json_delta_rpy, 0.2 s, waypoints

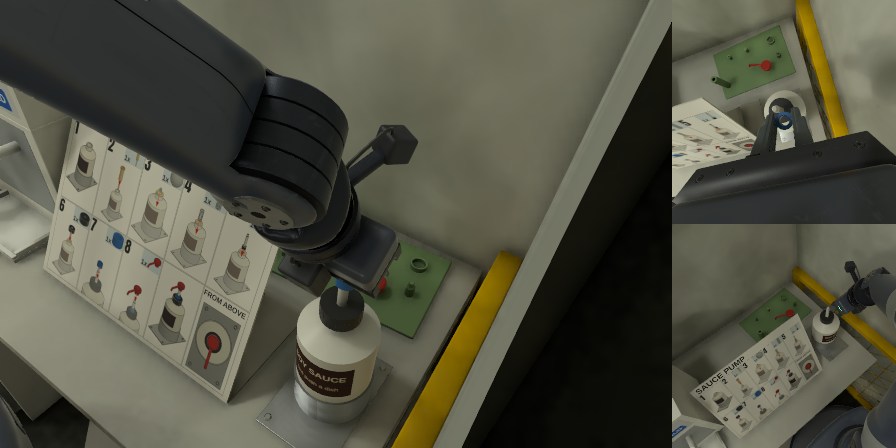R 432 -255 273, 49 1 -87, 0 -100 -1, 23. Base. Camera 149 -397 613, 65 37 -66, 54 -84 7

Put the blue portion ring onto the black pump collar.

{"arm": {"position": {"x": 13.0, "y": 8.3, "z": -1.4}, "grip": 0.18}, "base": {"forward": -0.1, "left": 0.0, "turn_left": 0.0}}
